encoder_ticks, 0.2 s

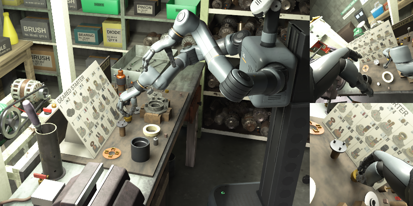R joints 59 37 -62 92 33 -72 67, 676 -53 866, 3 -1 -100, 100 0 3, 12, tips 17 33 123, 25 62 125, 6 61 124, -13 40 65. L joints 90 65 -51 120 79 -97 73, 534 88 1174, 0 0 -100, -100 0 0, 96, tips 17 13 122, 29 -106 123, 6 -107 125, -18 -107 121. Torso joints 589. Base. Camera 677 1584 1848, -7 -87 -49, -100 8 -1
2716,2473,1337,3091,2427,1225,2811,12,17,33,123,25,62,125,6,61,124,-13,40,65,3072,2790,1463,3417,2944,948,2877,96,17,13,122,29,-106,123,6,-107,125,-18,-107,121,589,0,0,2048

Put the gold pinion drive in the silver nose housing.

2720,2475,1342,3096,2431,1219,2809,0,19,52,116,24,51,121,6,53,120,-13,40,62,3072,2791,1463,3418,2944,948,2877,96,17,13,122,29,-106,123,6,-107,125,-18,-107,121,589,0,0,2048
